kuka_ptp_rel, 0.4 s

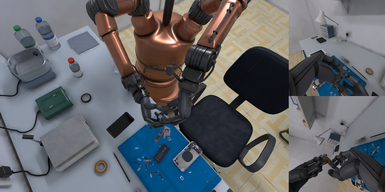R joints 10 53 20 93 135 43 -60, 663 18 247, 31 88 37, 90 -15 -41, 21, tips 13 22 104, 20 56 105, 6 56 105, -9 34 55. L joints -10 39 9 74 -43 27 83, 674 16 279, 25 -62 -74, -88 -47 9, 8, tips 13 -25 105, 21 -45 106, 5 -45 105, -9 -36 49. Torso joints 40. Camera 874 -42 793, -47 -3 -88, -13 99 3

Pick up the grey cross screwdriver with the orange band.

R: GRIP(11.1)
R: SET_thumb({thumb_x -0.1, thumb_y 4.3, thumb_z 0.0})
R: SET_index({index_x 0.0, index_y -6.5, index_z 0.0})
R: SET_middle({middle_x 0.0, middle_y -4.5, middle_z 0.0})
L: GRIP(0.0)
